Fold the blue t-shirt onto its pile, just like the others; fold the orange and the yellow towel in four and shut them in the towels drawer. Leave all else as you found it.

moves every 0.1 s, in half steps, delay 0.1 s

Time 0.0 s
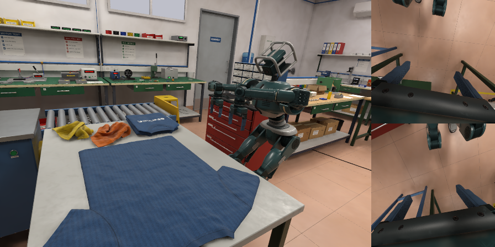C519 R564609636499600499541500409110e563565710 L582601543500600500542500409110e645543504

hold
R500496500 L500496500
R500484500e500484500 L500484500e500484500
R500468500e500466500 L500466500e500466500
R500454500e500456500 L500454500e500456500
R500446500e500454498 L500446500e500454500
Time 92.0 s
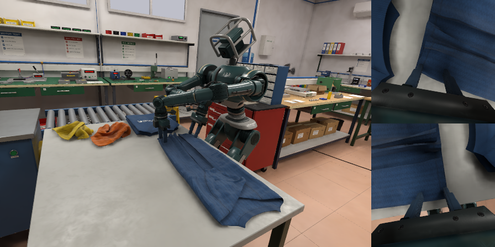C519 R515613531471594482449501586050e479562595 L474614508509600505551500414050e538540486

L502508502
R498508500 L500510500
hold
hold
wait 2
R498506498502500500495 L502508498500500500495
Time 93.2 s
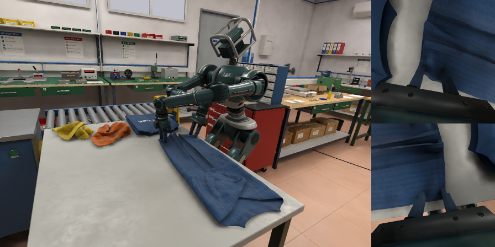C519 R515614530471594482449500586035e479563594 L474616507508600505551500414035e539540485

R502508494500500500495 L504508494500500498494
R502506494 L504508492
R502508494502500498494 L504508492500502498494
R504508492 L504508492
R502508494500500500494 L504508494500500500494
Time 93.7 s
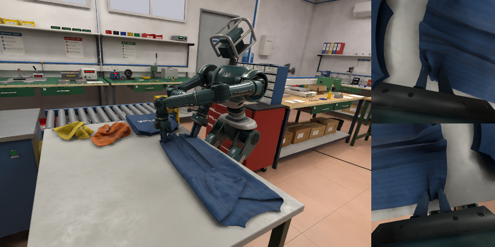C519 R516614528471594483449500586023e480563592 L475615506508600505551500414023e540540484

R502508494500500500500 L506508492
R502506494500500500494 L504510492500500500494
R504508494 L504510492
R504508494500500500494 L504508494500500498494
R504508494502500498494 L504508492498500498494
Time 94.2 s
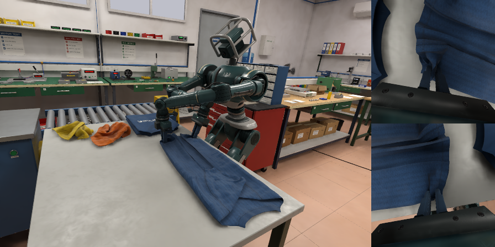C519 R516614527470594482449500586012e481563591 L476615505508600505551501414013e541540483

R502508494 L504508494
hold
L502510496
R500508500500500500490
hold
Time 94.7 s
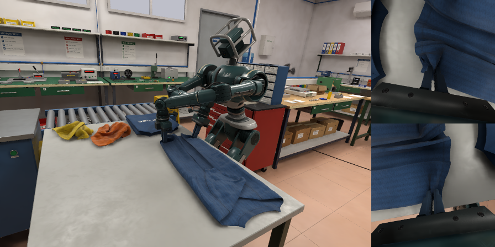C519 R517614526471594483449500586006e482563590 L476615504508600505551500414008e541540482

L502508496
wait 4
R500502498 L498502496
R500496498 L496496494
R500488496502500498500 L494486492
R502480496502498496500 L491474487
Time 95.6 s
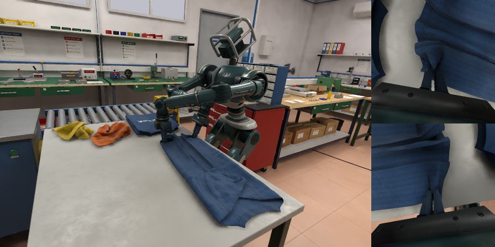C519 R517614526471594483450500586005e482562590 L476615503508600505551500414008e541540483

R502476496 L491470485500500502500
R502474496500500498500 L491472487
R506474494502500496500 L493474486498500502500
R506474492 L493474484
R507474488502500498500 L493474482498500502500
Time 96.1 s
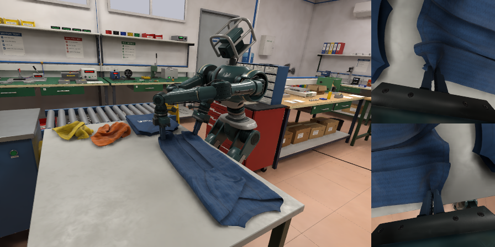C519 R518607525474595484449500586005e482560589 L474608500507600504551500414008e541537482

R507476488502500498500 L493474482498500502500
R509476486502500496500e505474484 L495476480498500502500
R509476486e503462482 L497476480
R509480488502500498500e505472484 L497480482500500502500
R506486492e505486490 L499486486
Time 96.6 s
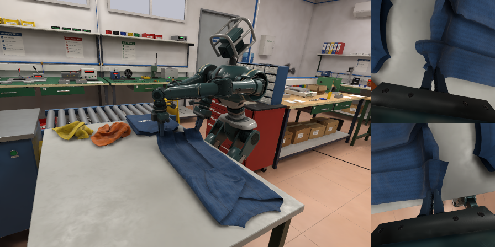C519 R520600521476596485449500586005e483554585 L473601495506600503551500414008e542533482

R504492496 L498494492
hold
hold
hold
hold
hold
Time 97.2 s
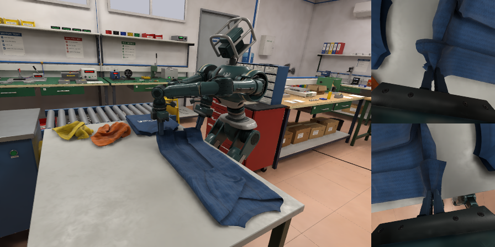C519 R521598520477596486449500586005e483552583 L472599493505600503551500414008e543533481

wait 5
R502490496 L502490496498500502500
R505478490502502498500 L505476490
R507462484502502496500e507466484 L509462482
R509454480502500496500e505448484 L509454478
R511450479502500496500e507440484 L511450479498500502500
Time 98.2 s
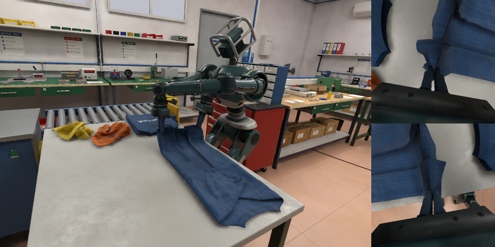C519 R522593518478597487449500586005e484549582 L474593490504600502551500414008e544530480

R511450479502500496500e513440481 L511448479
R511450479502502496500e515454481 L511448477500500502500
R511450477 L511450477500500502500
R511450477500500498500e521450483 L511450477498500504500
R513452477e521446487 L513452477
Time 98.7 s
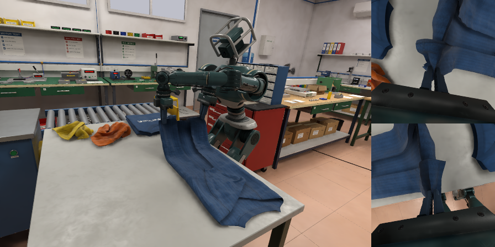C519 R525579512481598489450500587005e488535577 L477580484502600501551500414008e549523476

R513450475e527450484 L513450475498500502500
R513454475502500498500e529454486 L513454475498498502500
R511462479e525464489 L511462479
R507474484 L507474484
R502486492 L502486492
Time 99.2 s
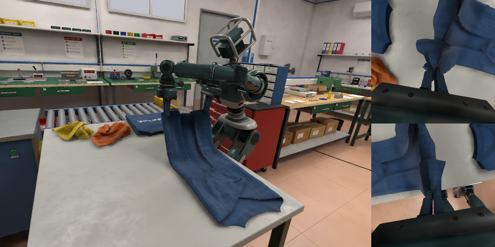C519 R529567506482598490449500586005e495522573 L480568478500600500551500414008e554518474

L500496498
hold
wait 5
B500501500
B500504500
L500500500500500502500 B501508500
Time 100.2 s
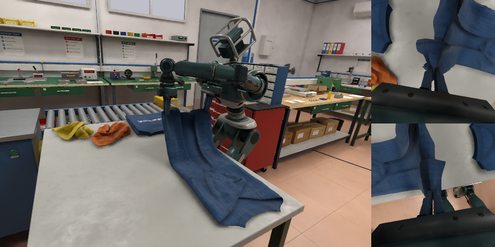C519 R529566505482598490449500586005e496521572 L480567478500600500551500414008e554517474

B501513500
B501517500
B501521500
B501524500
B501527500
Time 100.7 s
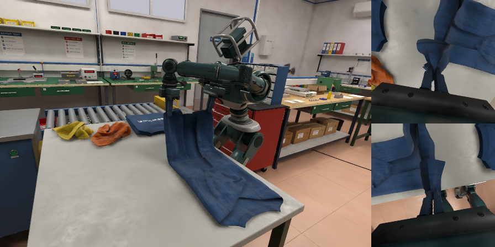C519 R532566499482598490449500586005e499522566 L483567471500600500551500414008e558517467

B502529500
B502532500
B502534500
B502536500
B502537500
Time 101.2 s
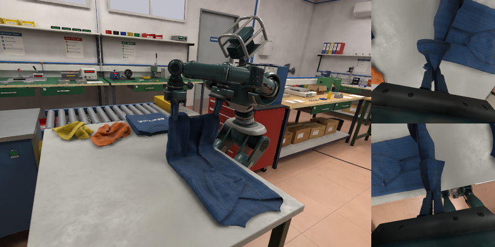C519 R540566484482598490449500586005e507522551 L491567456500600500551500414008e566517453

B502539500
B502539500
B502538500
B502537499
B502537499
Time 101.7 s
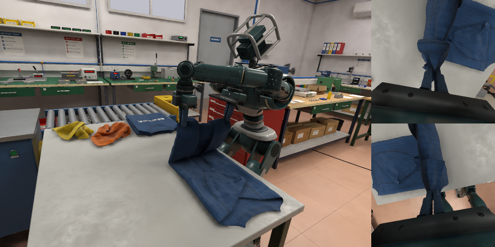C519 R549566466482598490449500586005e516522533 L500567438500600500551500414008e575517434

B502536500
B502534500
B502531500
B502528500
B502525500
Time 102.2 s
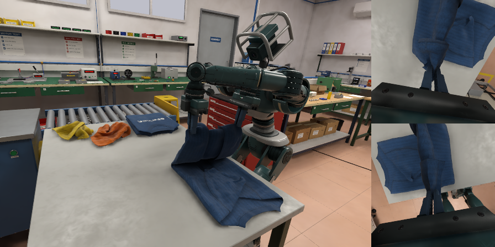C519 R557566449482598490450500586005e525521516 L509567421499600500551500414008e583517418

B501522500
B501519500
B501515500
B501511500
B500507500
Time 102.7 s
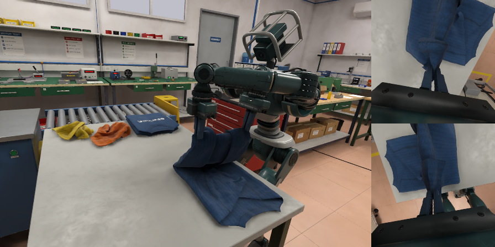C519 R562566440482598490450500586005e530521506 L514567412499600500551500414008e589517407

hold
hold
hold
hold
hold
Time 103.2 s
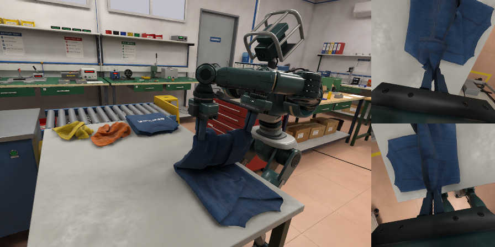C519 R563566438482598490450500586005e531521505 L515567410500600500551500414008e589517406

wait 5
R500500502 L500500502
R498500504 L498500504 B500502500
R496500506 L496500506 B500503500
R496500508 L496500508 B500505500
R493500512 L493500512 B500506500
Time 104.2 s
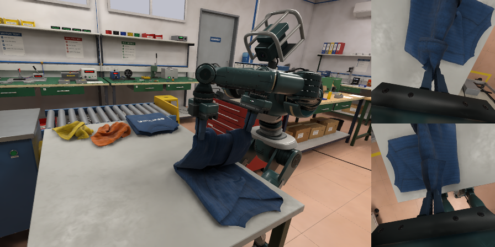C519 R563566438482598489450500586005e530521505 L515567410500600500551500414008e589517406

R491500514 L491500514 B500507500
R491500516 L491500514 B500508500
R491500518 L491500516 B500510500
R491500518 L489500519 B500511500
R489500519 L489500521 B500512500
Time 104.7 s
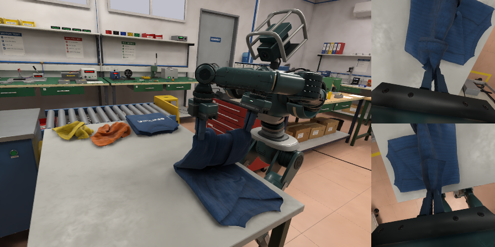C519 R563566438482598489450500586005e529521504 L514567410500600500551500414008e589517404

R487500523 L487500523 B500513500
R487500523 L487500523 B500514500
R485500523 L485500525 B500514500
R484500527 L485498525 B500515500
R484500529 L484498527 B500516500
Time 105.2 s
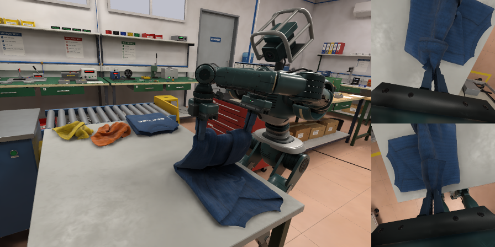C519 R563566438482598489450500586005e527522502 L515567410500600500551500414008e589517401

R484500527 L484500527 B500516500
R484500527 L482500529 B500516500
R482500531 L482500529 B500517500
R482500531 L482500531 B500517500
R482500529 L482500529 B500517500
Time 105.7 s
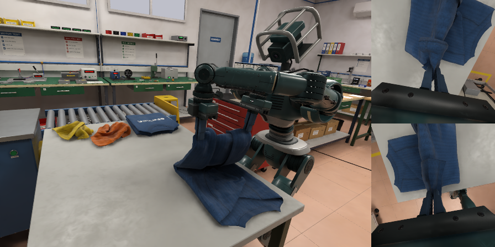C519 R563566438482598489450500586005e525522501 L514567410500600500551500414008e588517398

R482500529 L482500529 B500517500
R482500529 L484500529 B500517500
R484500529 L484500527 B500517500
R484500529 L484500527 B500516500
R484500527 L482500527 B500515500
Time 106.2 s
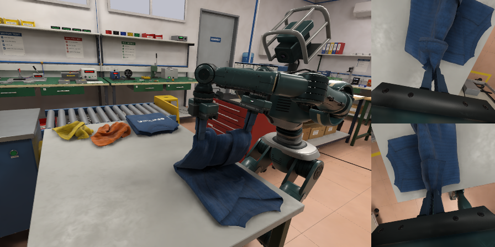C519 R563566438482598489450500586005e525522501 L515567410500600500551500414008e588518396

R485500525 L484500527 B500515500
R485500525 L487500525 B500515500
R487500523 L487500521 B500514501
R487498521 L487500521 B500512501
R489500519 L487500521 B500511500
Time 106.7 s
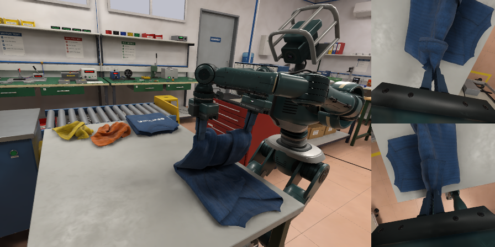C519 R563567438482598489450500586005e525523501 L515567410500600500551500414008e588518395

R489500519 L489500519 B500510499
R491500518 L491500516 B500510500
R493500514 L491498514 B500509500
R493500512 L493498512 B500507500
R493500510 L495500510 B500505500
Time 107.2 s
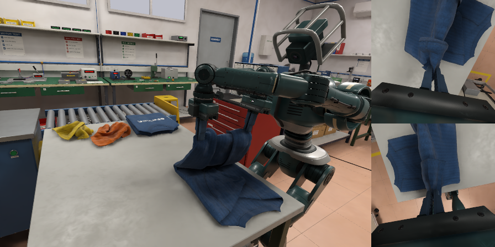C519 R563566438482598489450500586005e526523501 L515567410500600500551500414008e588519395

R496500508 L496500508 B500504500
R498500504 L496500506 B500503500
R498500504
hold
hold
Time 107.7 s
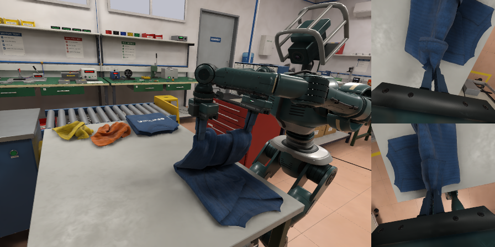C519 R563566438482598489450500586005e526523501 L514567410500600500551500414008e588519395

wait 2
L500500500
hold
R502502496 L502502496
R505508490502500500500 L507508490502500500500
R509516482506500502500 L509516480504500502500
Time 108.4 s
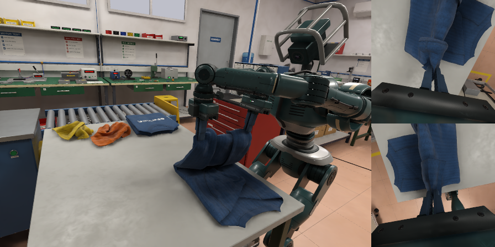C519 R563567438482598489450500586005e526523501 L515567410500600500551500414008e588519395

R516524473508500502500 L514524473506500504500
R518530467508500502500 L516530467508500504500
R518530467506500502500 L518532467508500502500
R518532469508500502500 L518532469508500502500
R518532469508500502500 L516532471506500504500
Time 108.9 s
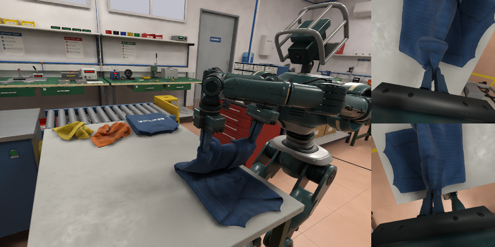C519 R567574430480598496450493586005e530525491 L519575402497600506551507414008e593522384

R516532469508500502500 L516532469506500504500
R516534471508500502500 L516532471508500504500
R516534471508500502500 L514534473508500504500
R516534471506500504500 L514534473506500504500
R516534471506500504500 L514536473506500504500
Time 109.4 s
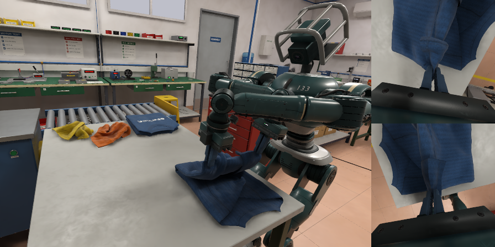C519 R572583422478597504450485585005e537529480 L523584394492599512550514415008e600528375

R516536473506498504500 L513536475508500504500
R515538475506498504500 L513538475508500502500
R515538475506500504500 L513538477506500502500
R513538475506500504500 L511538479506500504500
R511540477506500504500 L511540479508500504500
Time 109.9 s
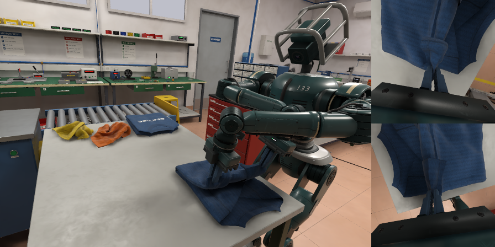C519 R575592415475596509450479584005e545533471 L526593388490598518550520416008e606534369

R511542481506500502500 L511542479506500504500
R511542481506500502500 L509542480506500504500
R509538482504500502500 L507538484
R507530488504500502500 L505532488504500502500
R502520494502500502500 L502520494
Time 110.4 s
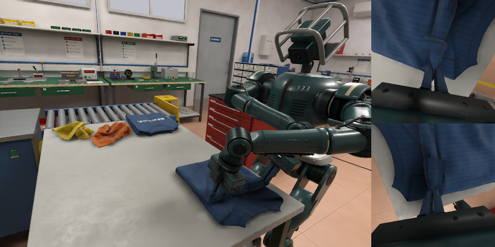C519 R578603409472595514451474583005e553539464 L529604383487596523549527417008e610541366

L502508498
hold
hold
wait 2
R500498500498500498510 L500500500498500498500
R500498500494500498515 L500498500494500496512
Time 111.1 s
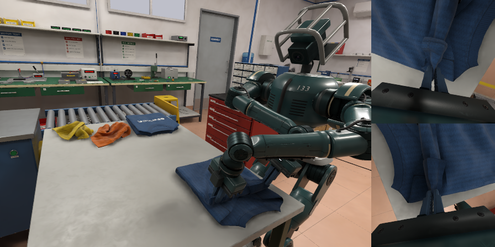C519 R579606409471595514451473583005e555540463 L529606382486596524549528417008e611542365

R500498500492500496500 L498496500492500496500
R500496502490500493513 L498494502490500493522
R498496504486500491500 L500496504486500491500
R496494506485500489518 L500496504482500491517
R494496508483500489500 L498496508481500489500
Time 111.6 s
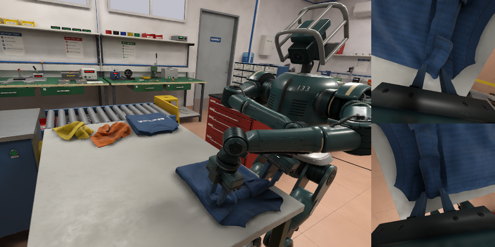C519 R579605409475597508450480584032e549540467 L529606382490598517550520416033e607540367

R493496510479500487516 L498496508479500487515
R493496510477500485500 L495496510477500487500
R494498508477500485508 L498498508477500487509
R494504504475500485500 L500504508475500485500
R494508504475500485503 L500508506475500485503
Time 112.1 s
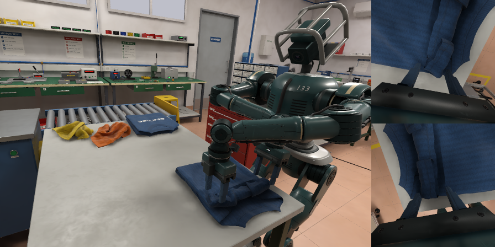C519 R577604411488598487449505586063e538542478 L528605385503600496551495414063e599536375

R496510504479500489500 L500510506479500489500
R498508502484500491500 L500508502484500491500
hold
hold
hold
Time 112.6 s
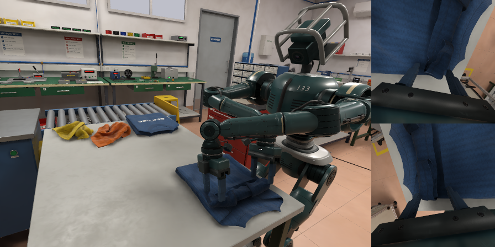C519 R576605412497596471451524584066e532546487 L528606386512597480549476416066e593536382

hold
R502502494 L504502496498500500500
R505504488 L509502490
R507504482e504502492 L513502485e511490487
R511504479 L515502479
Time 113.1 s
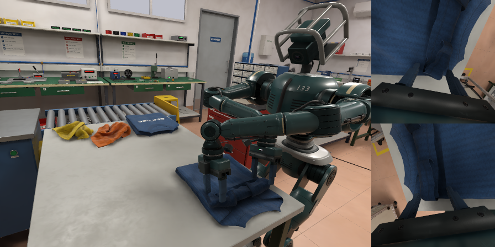C519 R576606410497596471451524584066e532546486 L529607385513597479549475416066e593536382

R513502475 L517502479
R513502475 L517502477
R511500475 L515502475
R513500475 L515500475
R515500475 L515500475
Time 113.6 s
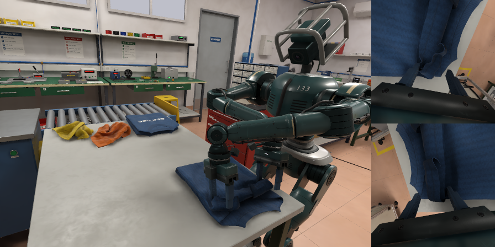C519 R579606404497596471451524584066e537547480 L533607379512597479549475417066e597535377

R515500475 L515500475
R511500479 L511500481
R507500484 L509500486
R504500492 L504500492
hold
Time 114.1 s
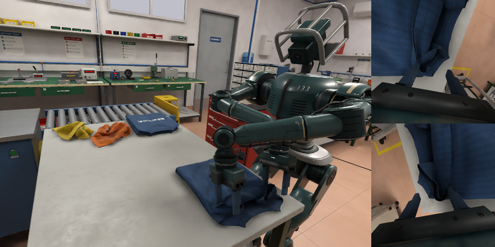C519 R582606398497596471451524584066e541548475 L537607373512597479549476416066e601534373

hold
hold
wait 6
R502500494498500500500 L504500494498500500500
R507500486496500500500 L509502488
R511502479494500498500 L513502481496500498500
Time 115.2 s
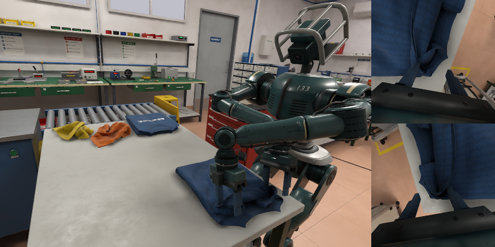C519 R583606397497595470451525584066e541548475 L537607372513597478549475417066e602534372

R513502475494500496500 L515502475494500496500
R514502473494500496500 L518502473494500496500
R516502471494500498500 L520502471494500496500
R518500467 L520500469
R518500465498500500500 L520500469
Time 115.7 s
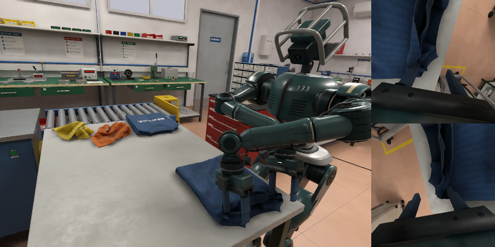C519 R587607390500594465452530582066e545549472 L542608365516595474548469418066e604534370

R518500469 L520502471
R513500475 L517500477
R507496484 L511494487
R502488494 L502488494
R500476500 L500476498
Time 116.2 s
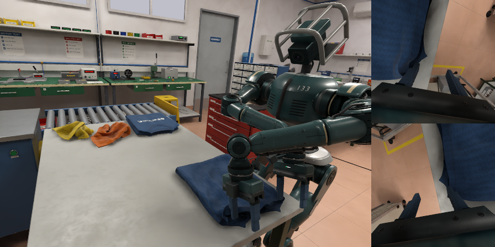C519 R590606383500594465452531582066e551550467 L546607359516595474548469418066e609533367

R500466500 L500466500
R500468500 L500468500
R500474500 L500476500
L500486500
R500496500
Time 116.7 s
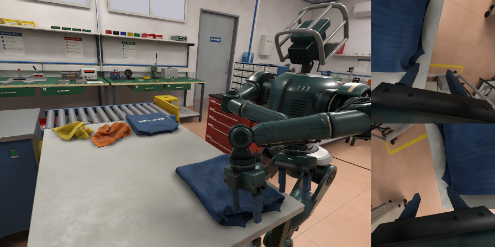C519 R590599383500594465452531582066e550546466 L546600359515595474548469418066e610529366

R500500500
hold
R500500502 L498500502
R495500510504500502500 L491500510502500502500
R489500519508500504500 L485500519508500504500
R482500531514500507500 L476502531514500507500
R478502539518500509500 L470502540518500509500
